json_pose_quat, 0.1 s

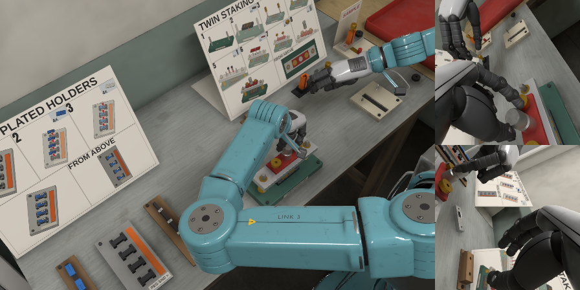R 477 -89 172, 51 18 -84, 32 87 38, 33, tips 15 23 124, 24 71 125, 6 71 125. L 413 89 142, 0 0 -100, -27 96 0, 5, tips 0 -31 125, 30 -57 126, 7 -45 69. Base. Camera 29 614 1006, 46 -37 -81, -64 -77 -2
{"right": {"position": [0.477, -0.089, 0.172], "rotation": [0.238, 0.209, 0.936, 0.152], "gripper": 0.033, "thumb": [0.015, 0.023, 0.124], "index": [0.024, 0.071, 0.125], "middle": [0.006, 0.071, 0.125]}, "left": {"position": [0.413, 0.089, 0.142], "rotation": [0.001, -0.136, 0.991, 0.001], "gripper": 0.005, "thumb": [0.000, -0.031, 0.125], "index": [0.030, -0.057, 0.126], "middle": [0.007, -0.045, 0.069]}, "base": [0.000, 0.000, 0.000]}

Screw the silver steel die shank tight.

{"right": {"index": [0.025, 0.072, 0.125], "middle": [0.006, 0.072, 0.125]}, "left": {"position": [0.413, 0.089, 0.141], "gripper": 0.012, "thumb": [0.006, -0.025, 0.125], "index": [0.024, -0.064, 0.126], "middle": [0.006, -0.045, 0.068]}}
